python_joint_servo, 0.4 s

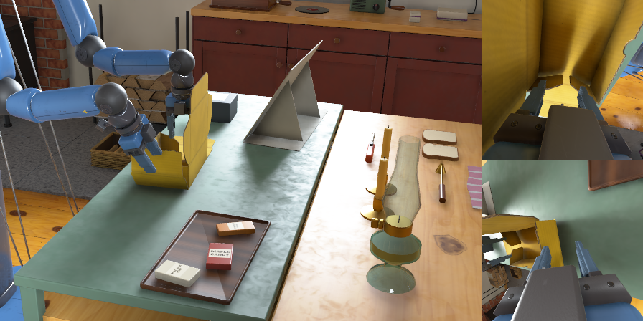R joints 12 4 100 28 -90 -4, 517 -199 121, 31 42 -86, 0 -90 -44, 50. L joints -15 16 82 0 -97 -75, 523 99 79, 2 0 -100, -100 -1 -2, 64. Torso joints 768. Base. Camera 999 -1734 819, -15 91 -40, 98 17 3
right.servo_j([0.202, 0.066, 1.743, 0.489, -1.563, -0.072])
right.gripper.move(0.050)
left.servo_j([-0.258, 0.283, 1.428, -0.005, -1.694, -1.308])
left.gripper.move(0.064)
torso.move(0.768)
base.move(0.000, 0.000, 0.000)

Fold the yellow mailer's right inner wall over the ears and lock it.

right.servo_j([0.127, 0.052, 1.781, 0.418, -1.536, -0.010])
right.gripper.move(0.066)
left.servo_j([-0.247, 0.288, 1.389, 0.001, -1.674, -1.320])
left.gripper.move(0.065)
